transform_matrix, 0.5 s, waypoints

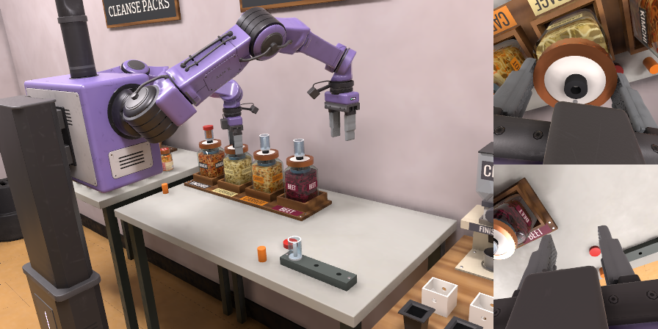R 616 -360 262, 0 0 -100, -28 -96 0, 51. L 634 118 153, 0 0 -100, 52 85 0, 88. Base. Camera -442 -1056 593, 66 69 -30, 70 -71 -9
right matrix: 0.959 -0.283 0.000 0.616 -0.283 -0.959 -0.002 -0.360 0.001 0.002 -1.000 0.262; gripper: 0.051
left matrix: -0.851 0.525 -0.002 0.634 0.525 0.851 -0.003 0.118 0.000 -0.004 -1.000 0.153; gripper: 0.088
base: 0.000 0.000 0.000

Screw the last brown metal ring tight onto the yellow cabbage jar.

right matrix: 0.959 -0.285 0.006 0.616 -0.285 -0.959 -0.001 -0.360 0.006 0.000 -1.000 0.262
left matrix: -0.724 0.690 -0.003 0.635 0.690 0.724 -0.001 0.117 0.002 -0.003 -1.000 0.153; gripper: 0.082
